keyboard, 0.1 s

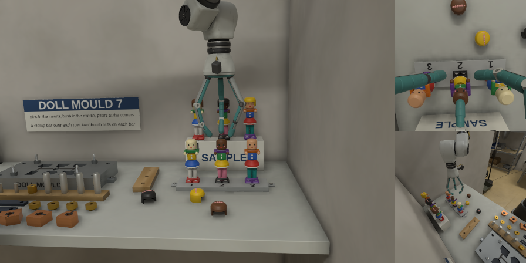R 56 176 858, 0 100 0, -79 0 62, 48, tips 0 -31 199, 26 15 199, -27 15 199. Base. Camera 344, -1 20 98, 100 3 0

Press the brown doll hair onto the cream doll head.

> a2 f17 s21 q2
